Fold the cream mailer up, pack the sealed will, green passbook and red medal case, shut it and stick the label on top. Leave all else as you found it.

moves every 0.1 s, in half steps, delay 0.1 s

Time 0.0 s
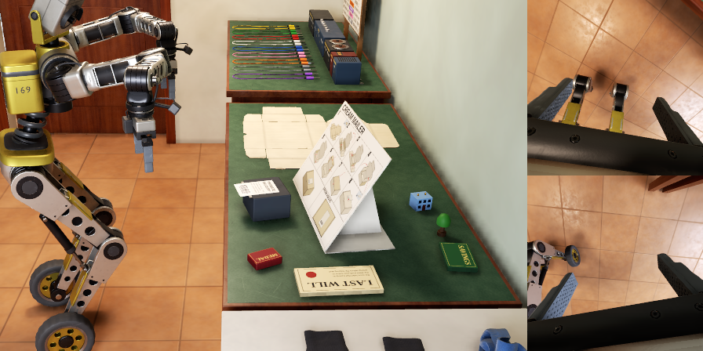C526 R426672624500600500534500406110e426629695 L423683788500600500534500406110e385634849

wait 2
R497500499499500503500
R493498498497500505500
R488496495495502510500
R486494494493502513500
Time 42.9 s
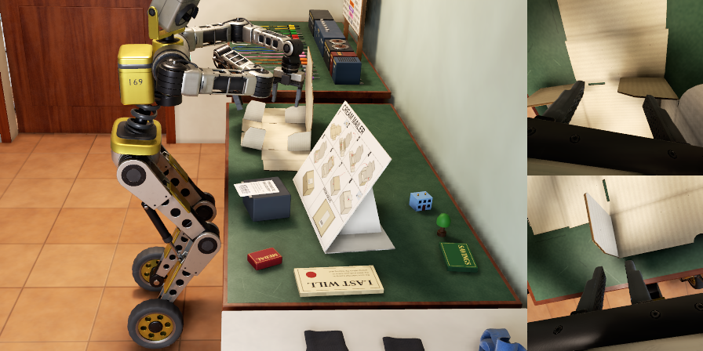C526 R491711827529595509495511401028e503661754 L529706829491600499593508464080e483650881

hold
R504502500
hold
R503500501501500502494
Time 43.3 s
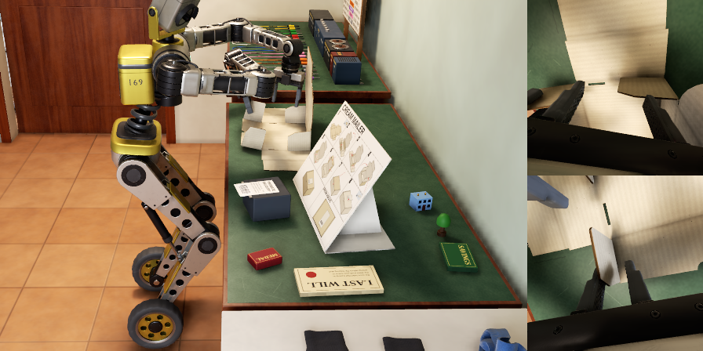C526 R497712826528595510496511401028e504661752 L529706829491600500593509464080e483650881

hold
R500500500500500500494
R500502500
R500502500500500500494
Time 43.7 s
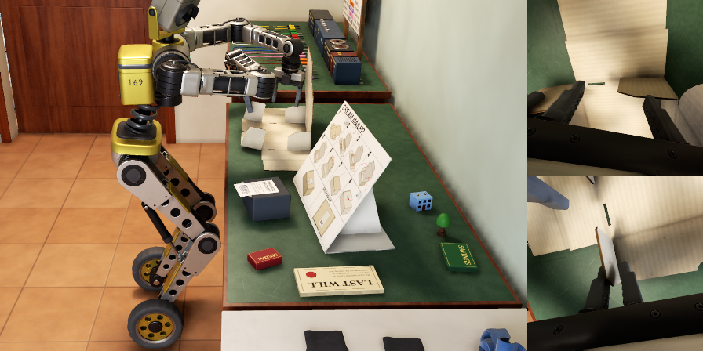C526 R497712826528595510496512401016e504661752 L529706829491600500593509464080e483650881

hold
R503500501500500500497
R503500501
R502500499500500500497
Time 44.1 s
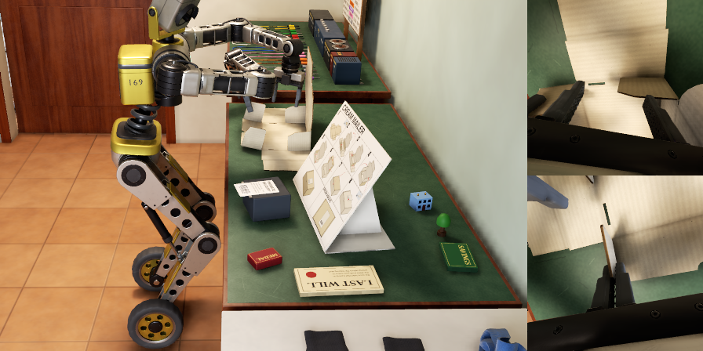C526 R497712826528595510496512401004e504661752 L529706829491600500593509464080e483650881

R500502500
R502500499
R509498499498502497500
R518494499498506492500
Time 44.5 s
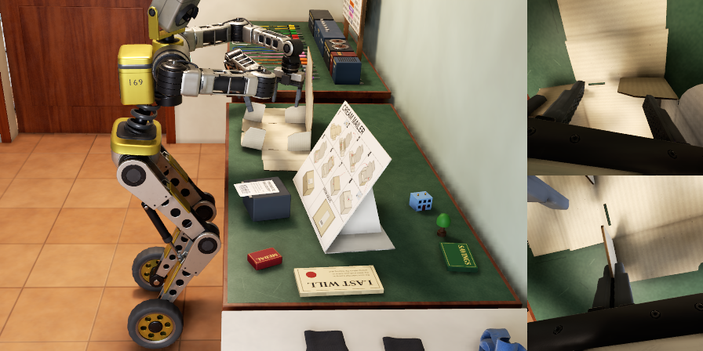C526 R497712826529595510495512401002e504661752 L529706829491600500593509464080e483650881

R531488498497508488504
R546482496496510481500
R555482495495512475500
R555488495493514476504
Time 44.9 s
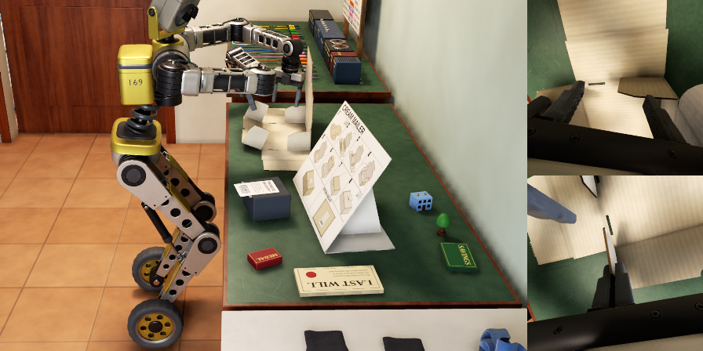C526 R502710826535593506492510401003e504658753 L529706829491600499593508464080e483650881

R561492497492512475500
R560498495491510477500
R545502494493508483500
hold
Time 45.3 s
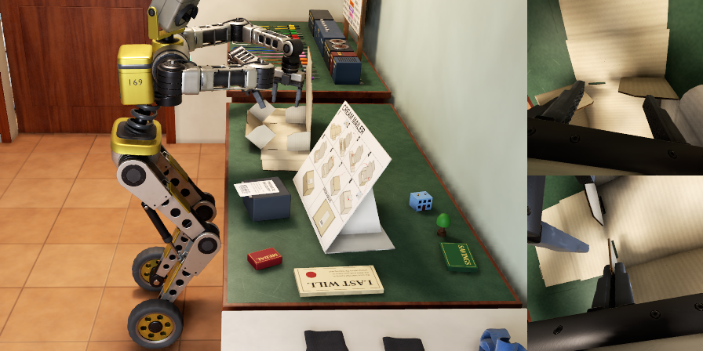C526 R510708826546589501489507401003e503655755 L529706829491600499593508464080e483650881

hold
hold
R514506496497504495520
hold
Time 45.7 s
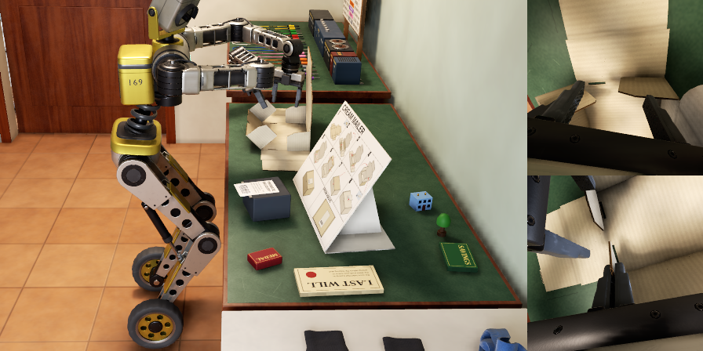C526 R511708825547588500488506401020e503655756 L529706829491600499593508464080e483650881

hold
hold
R498500501502498499500
R477498504506490503500
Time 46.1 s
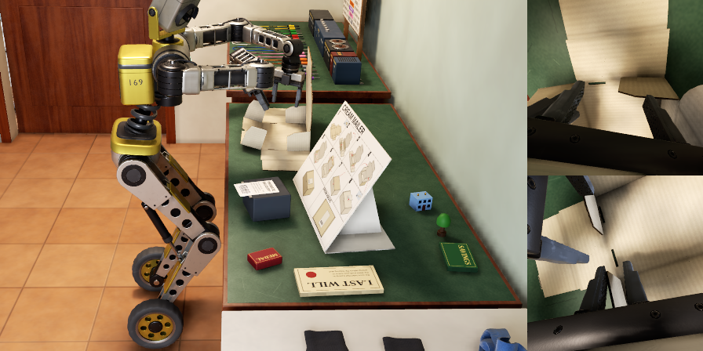C526 R512709825548587500488506401022e503655756 L529706829491600499593508464080e483650881

R454498509514480508500
R442498511518476510500
R441498510518476510500
R440508505511484507500e500520493
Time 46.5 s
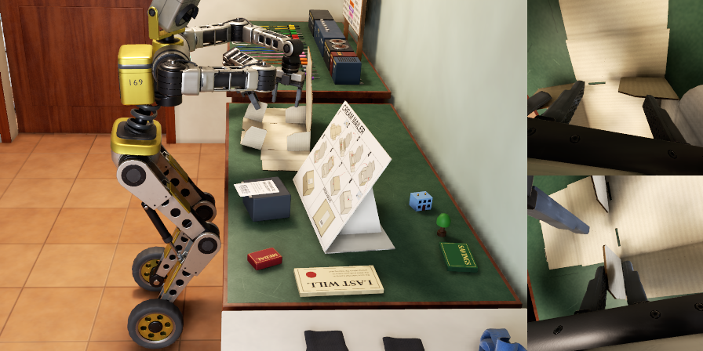C526 R500708827542589517502517402022e505657751 L529706829491600499593508464080e483650881

R438518502504494507500e493526511
R437522500
R442528497500500504500
R460556484
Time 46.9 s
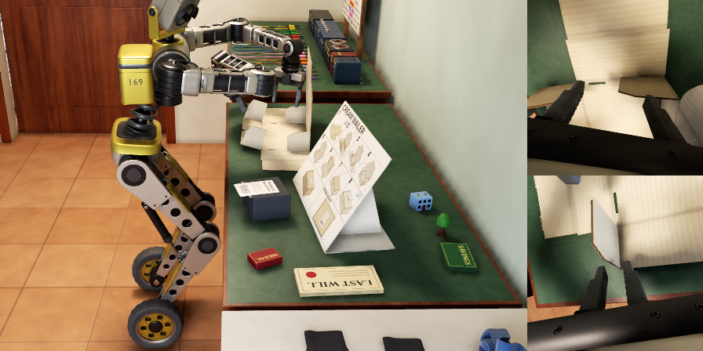C526 R487713827538590520505520402022e503661754 L529706829491600499593508464080e483650881

R484578472
R497558479
R500522493
R500504500
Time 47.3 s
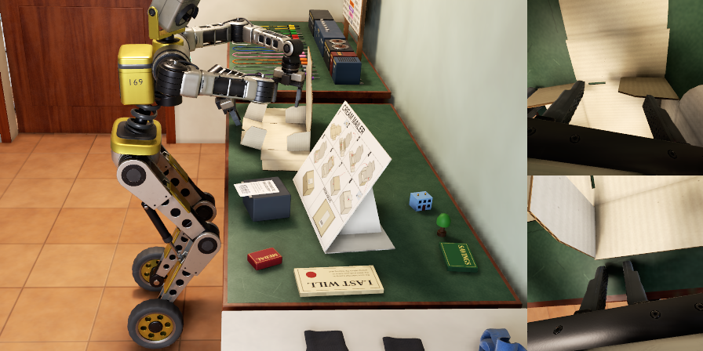C526 R485723823538590520504520402022e503666752 L529706829491600499593508464080e483650881

hold
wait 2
R517500501
R531496505
R537478504499502498500
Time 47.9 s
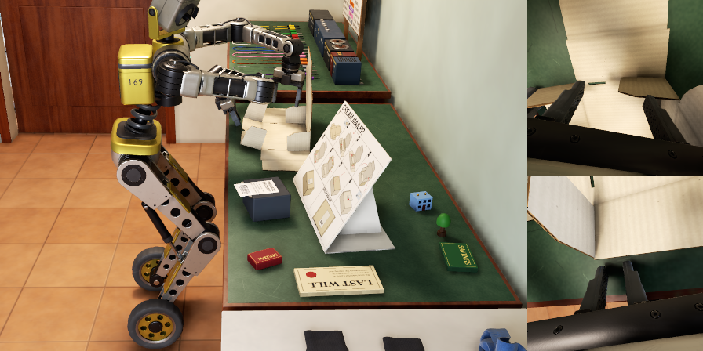C526 R487723823538591520504520402022e504666751 L529706829491600499593508464080e483650881

R535456500
R547450498499500494500
R556456497500500493500
R558466496499502491500
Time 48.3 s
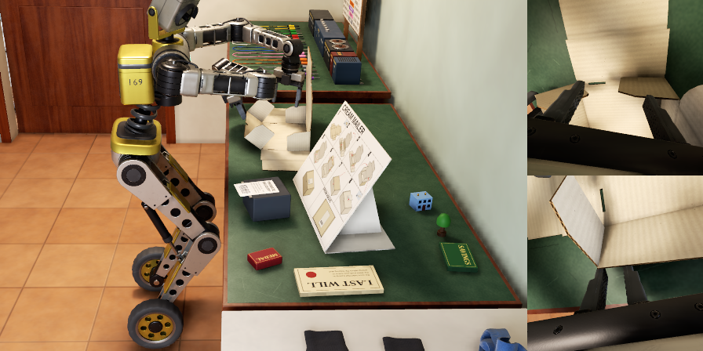C526 R493715823539590519505519402022e506660748 L529706829491600499593508464080e483650881

R556476492499502491500
R551488493498500489500
R546494496500500488500
R530498499
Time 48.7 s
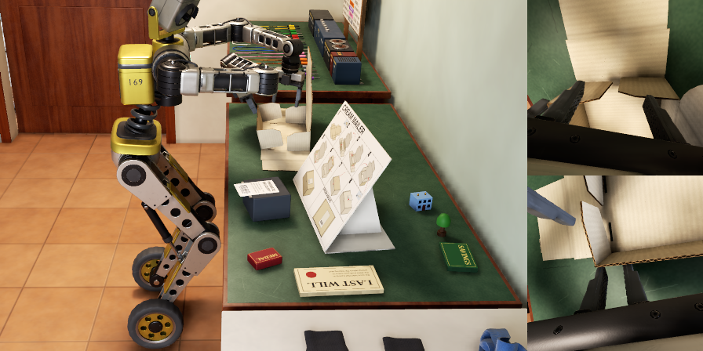C526 R503710822544588519506518402022e507656745 L529706829491600499593508464080e483650881

hold
hold
hold
L489522497504488511500
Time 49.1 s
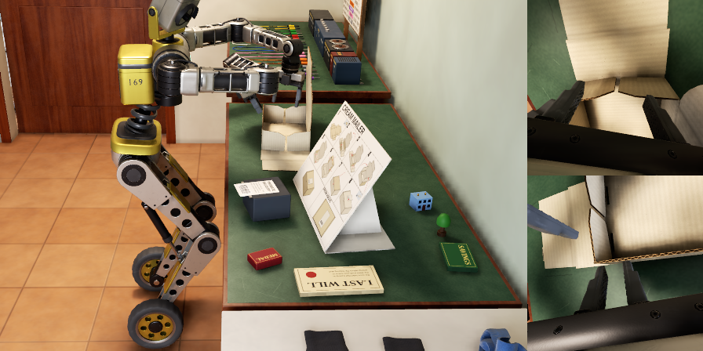C526 R505710822546587519506519402022e507656745 L529706829491600499593508464080e483650881

L488522491506474510500
L487522489506466510500
L488522491506464510500
L489524493505470509500
